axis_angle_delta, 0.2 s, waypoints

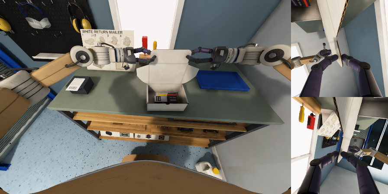R 556 -220 280, 35 92 -17, -93 32 -20, 5, tips 0 -10 146, 0 11 147. L 558 -37 279, 33 -93 -18, 94 29 20, 7, tips 0 12 146, 0 -11 147. Base. Head 0 52. Camera 97 -2 531, 62 0 -79, 0 -100 0

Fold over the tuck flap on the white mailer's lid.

right position: 0.0 0.0 0.0; gripper: 0.0; thumb: 0.0 0.6 -0.1; index: 0.0 -0.7 -0.2
left gripper: 0.0; thumb: 0.0 -0.5 0.0; index: 0.0 0.6 0.0
base: 0.0 0.0 0.0
